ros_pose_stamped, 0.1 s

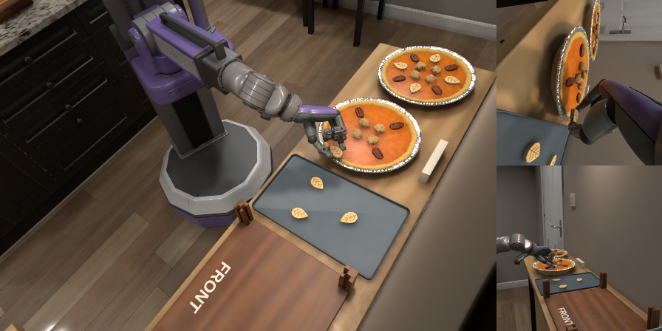R 722 178 906, 77 -3 -64, 4 100 0, 6, tips 15 28 122, 15 65 122, 7 34 82, -9 30 74, -18 32 66. Base. Camera 1094 -153 1543, -57 17 -80, 49 85 -17
pose: {position: {x: 0.7222, y: 0.1777, z: 0.9059}, orientation: {x: 0.016, y: 0.906, z: -0.010, w: 0.422}}
gripper: {position: 0.0063}
thumb: {thumb_x: 0.0147, thumb_y: 0.0285, thumb_z: 0.1220}
index: {index_x: 0.0154, index_y: 0.0650, index_z: 0.1223}
middle: {middle_x: 0.0066, middle_y: 0.0345, middle_z: 0.0820}
ring: {ring_x: -0.0086, ring_y: 0.0304, ring_z: 0.0735}
little: {little_x: -0.0179, little_y: 0.0315, little_z: 0.0660}
base: {forward: 0.0000, left: 0.0000, turn_left: 0.000}

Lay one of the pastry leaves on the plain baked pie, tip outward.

pose: {position: {x: 0.6835, y: 0.2207, z: 0.9055}, orientation: {x: -0.081, y: 0.903, z: 0.039, w: 0.421}}
gripper: {position: 0.0000}
thumb: {thumb_x: 0.0151, thumb_y: 0.0308, thumb_z: 0.1213}
index: {index_x: 0.0152, index_y: 0.0630, index_z: 0.1223}
middle: {middle_x: 0.0066, middle_y: 0.0343, middle_z: 0.0819}
ring: {ring_x: -0.0089, ring_y: 0.0301, ring_z: 0.0733}
little: {little_x: -0.0171, little_y: 0.0315, little_z: 0.0669}
base: {forward: 0.0001, left: 0.0000, turn_left: 0.000}
